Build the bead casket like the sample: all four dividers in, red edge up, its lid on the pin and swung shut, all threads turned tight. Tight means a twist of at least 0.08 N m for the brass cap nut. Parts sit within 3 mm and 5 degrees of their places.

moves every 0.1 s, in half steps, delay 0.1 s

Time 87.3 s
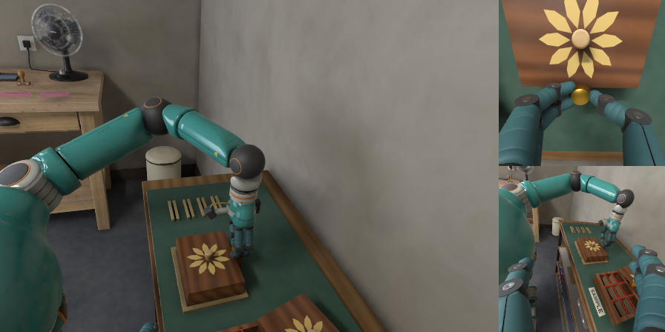C529 R466590297504529596596471505126t500425646i512574647m488574647e467640208 L507636391500600500484500599016t500517645i512484646m488484646e450580438

L502500501499610502500
L501498498499610502500t500488495i500511496m500508497
L501498498500610500500t500486495i500512496m500510497e502506501
L501500498498612499500t500488495i500510496m500509497
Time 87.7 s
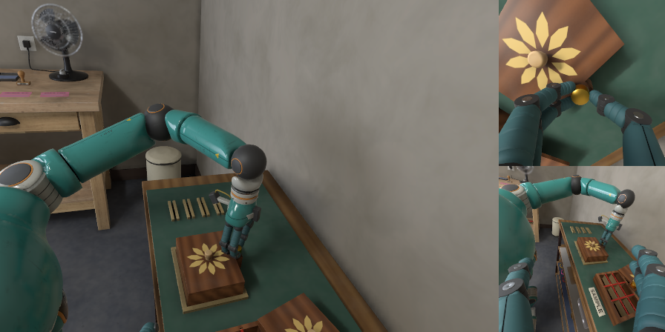C529 R466590297504529596596471505126t500425646i512574647m488574647e467640208 L508636391500600500554500584017t500517645i512484647m488483646e451583438

L501498498500612500500t500489496i500509497m500507498
L501498498500610500500t500488495i500510496m500508497
L499498497499610502500t500487495i500511496m500509497
L498500499499610502500t500486494m500510496
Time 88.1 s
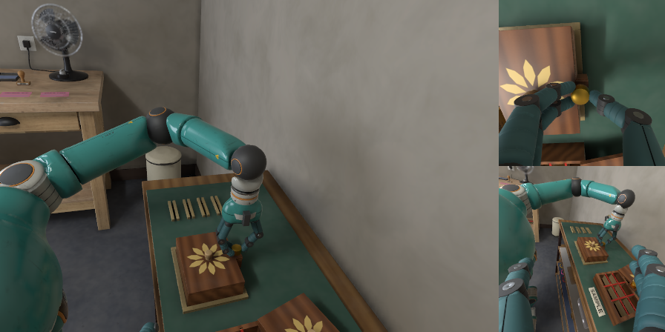C529 R466590297504529596596471505126t500425646i512574647m488574647e467640208 L508636391500600500599500517017t500517645i512484647m488484646e452585439

L498500499500612500500t500488495m500508497
L498498499498612499500t500486495m500509497e502506501
L498498499499610502500
L498498499500610500500
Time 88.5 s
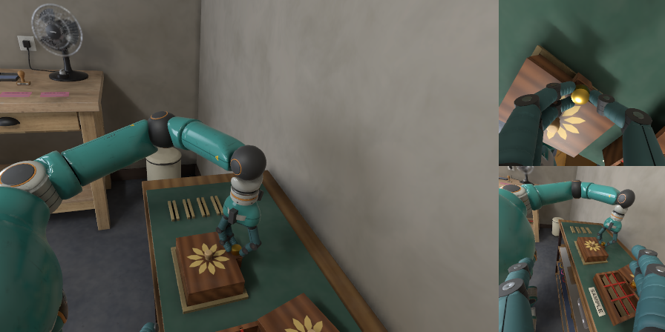C529 R466590297504529596596471505126t500425646i512574647m488574647e467640208 L508636391500600500579500438016t500517645i512484647m488484646e453588439

L498498499498610499500
L498498499498610499500
L500498500500610500500t500488495m500508497
L500498500500612500500t500490496i500509497m500507498e503504499
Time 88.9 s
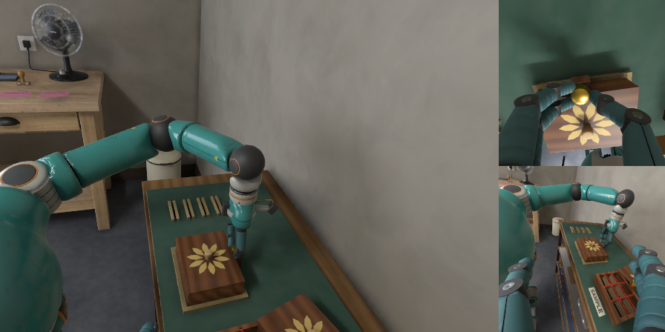C529 R466590297504529596596471505126t500425646i512574647m488574647e467640208 L507636390500600500497500400016t500517645i512483647m488484646e453592439

L500498500500612500500t500492497i500508497m500505498
L500498500500610500500t500493497i500507497
L499498502499610502500i500507498
L499498502499612502500t500492497
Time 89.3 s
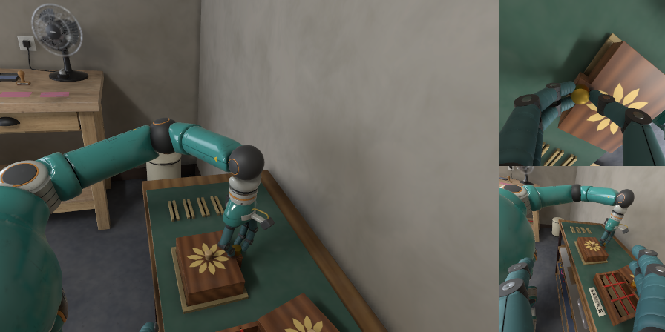C529 R466590297504529596596471505126t500425646i512574647m488574647e467640208 L507636391500600500431500427017t500518645i512483647m488483646e454593439

L500498500500610500500t500489496i500509497m500507498
L500498500500612500500t500487495i500511496m500508497
L500498500500610500500t500489496i500508497m500506498e499502502
L500498500500610500500t500497499i500503499m500502499
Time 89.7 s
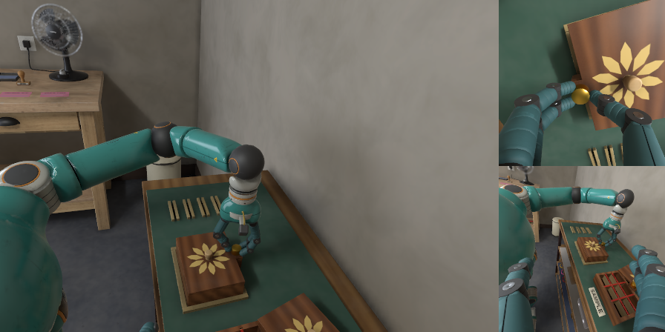C529 R466590297504529596596471505126t500425646i512574647m488574647e467640208 L507636391500600500400500502017t500518645i512484647m488484646e454596440

L500498500500604500500t500501500i500499500m500499500
L500498500499564502500t500503500i500498500m500498500
L500498500499524502500t500503500i500496500m500496500
L500500500500504500500t500503500i500496500
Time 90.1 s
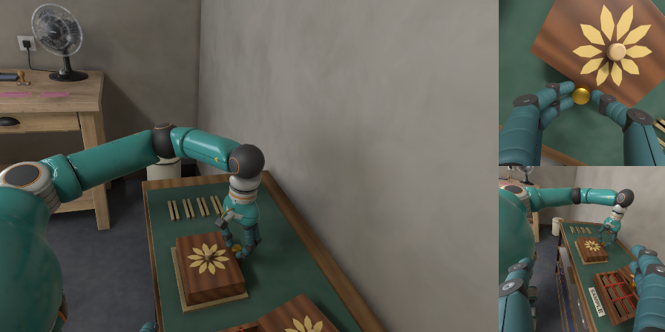C529 R466590297504529596596471505126t500425646i512574647m488574647e467640208 L507636391500600500419500558021t500520646i512482647m488482647e454596440

Lm500497500
L500502500500492500500
L500500500500452500500
L500500500500412500500
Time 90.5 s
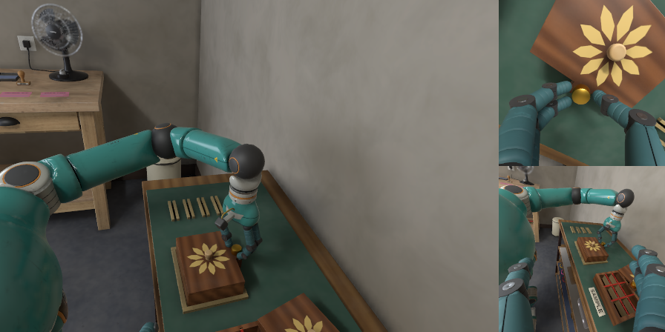C529 R466590297504529596596471505126t500425646i512574647m488574647e467640208 L507636391500600500415500553027t500523646i512478647m488479647e454596440

L500498500500394500500
L498498499500390500500e497486501
L499498497500390500500
L501500498502390501500
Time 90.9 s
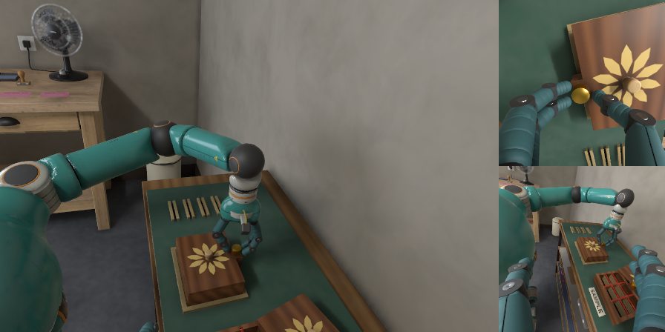C529 R466590297504529596596471505126t500425646i512574647m488574647e467640208 L507635391500600500406500467027t500523646i512478647m488478647e454594440

L503500499502388501500
L501500498501388498500
L500500500501390498500e496486500
L500500500500390500500
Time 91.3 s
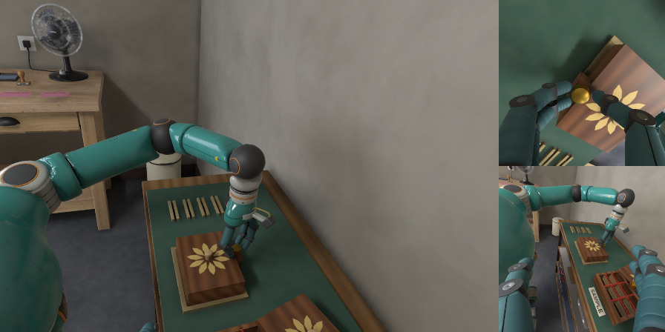C529 R466590297504529596596471505126t500425646i512574647m488574647e467640208 L507635390500600500452500412027t500523646i512478647m488478647e454593439

L502500501500388500500
L502500501501388498500
L502500501502390501500e496484499
L500498500500390500500
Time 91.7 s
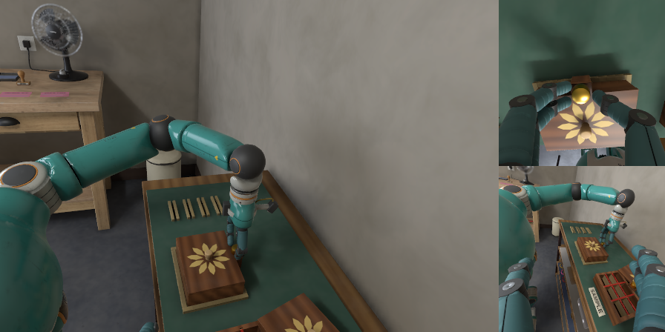C529 R466590297504529596596471505126t500425646i512574647m488574647e467640208 L507635391500600500542500409027t500523646i512478647m488478647e453590439

L500500500501390498500
L501502503500388500500
L501500503500388500500
L500500500502390501500
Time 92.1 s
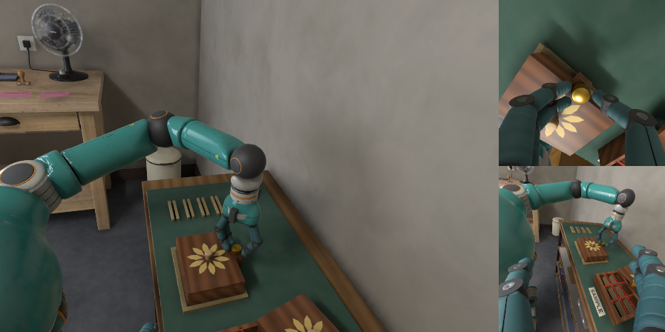C529 R466590297504529596596471505126t500425646i512574647m488574647e467640208 L508635391500600500592500461027t500523646i512478647m488478647e453588439

L500500500502390501500e494482498
L500500500501390498500
L499500502501390498500
L499500502500390500500
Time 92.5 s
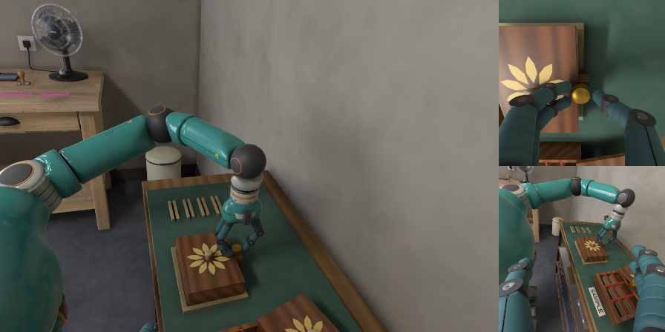C529 R466590297504529596596471505126t500425646i512574647m488574647e467640208 L508635391500600500591500542027t500523646i512478647m488478647e452585439

L499500502500388500500
L499500502500388500500e494482498
L497502501500390500500
L497502501502390501500t500495500i500505500m500504500
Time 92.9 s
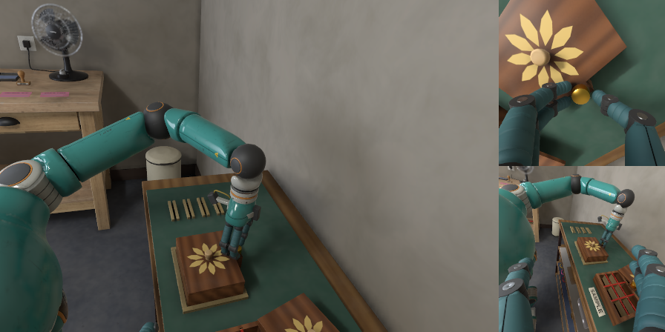C529 R466590297504529596596471505126t500425646i512574647m488574647e467640208 L507635391500600500530500595027t500523646i512478647m488478647e451582438

L498504499502390501500t500494500i500506500m500505500
L500502500501396498500m500505500
L500500500501434498500t500499500i500501500m500501500
L500500500500476500500t500492497i500505498m500505498
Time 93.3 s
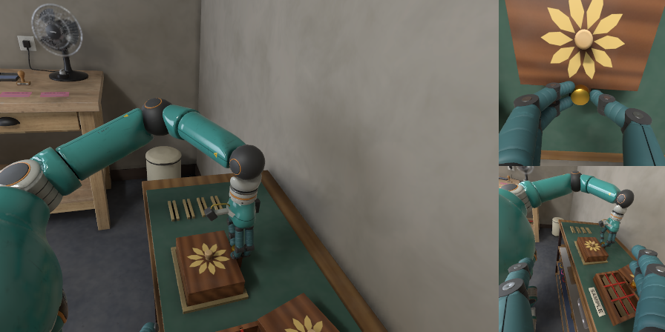C529 R466590297504529596596471505126t500425646i512574647m488574647e467640208 L507636391500600500455500590019t500518646i512483647m488481647e450579438

Lt500486494i500510496m500511496
Lt500485494i500511496m500512496
L500500500500508500500i500511496m500512496
L500498500500546500500
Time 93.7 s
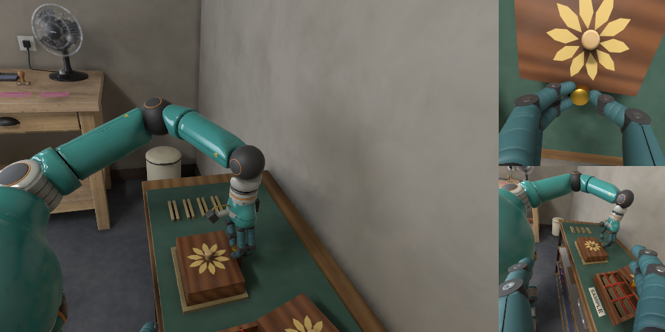C529 R466590297504529596596471505126t500425646i512574647m488574647e467640208 L507636391500600500453500588016t500517645i512484646m488483646e450579438

L500498500500588500500m500510497e502506501
L501498498499606502500
L501498498499612502500t500487495i500510497
L501498498498612499500i500509497
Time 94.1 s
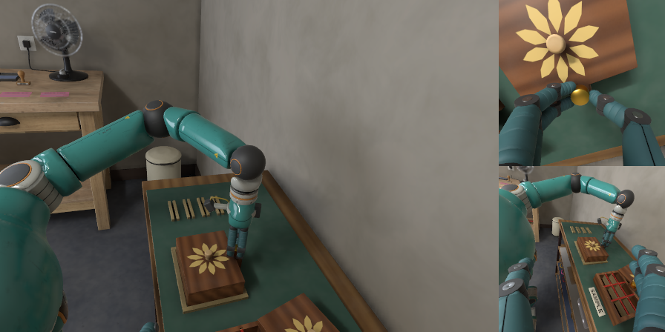C529 R466590297504529596596471505126t500425646i512574647m488574647e467640208 L507636391500600500514500599016t500517645i512484646m488483646e450581438

L500498500498612499500t500488495m500509497
L500498500500610500500
L501500498500610500500i500508497m500508497e505506498
L501498498500610500500
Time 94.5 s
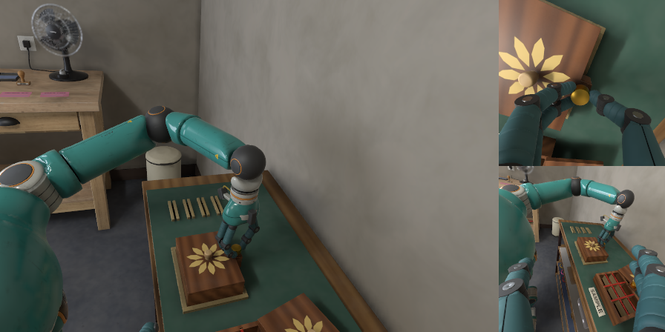C529 R466590297504529596596471505126t500425646i512574647m488574647e467640208 L508636391500600500583500556016t500517645i512484646m488483646e451585439

L499498497500612500500t500489496
L499500497500610500500
L501498498500610500500
L498498499500610500500
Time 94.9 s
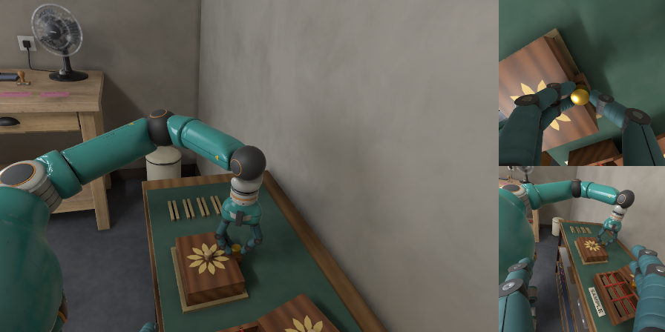C529 R466590297504529596596471505126t500425646i512574647m488574647e467640208 L508636391500600500597500477016t500517645i512484646m488483646e452587439

L498498499500612500500
L498498499500612500500e503504499
L500498500499610502500
L498496499499610502500
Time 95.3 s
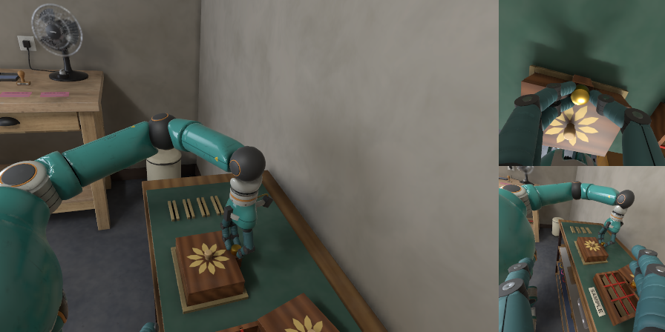C529 R466590297504529596596471505126t500425646i512574647m488574647e467640208 L507636390500600500538500408016t500517645i512484646m488483646e453590439

L498498499498610499500
L500498500498612499500
L499498502500612500500
L499498502500610500500e499504502
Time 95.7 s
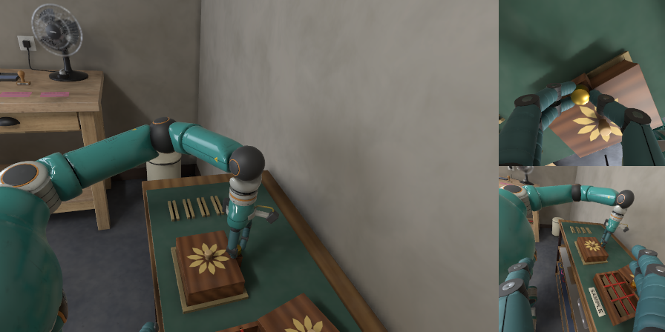C529 R466590297504529596596471505126t500425646i512574647m488574647e467640208 L507636390500600500467500406016t500517645i512484646m488483646e453592439

L499498502500610500500
L499496502500612500500
L500498500500612500500
L500498500499610502500
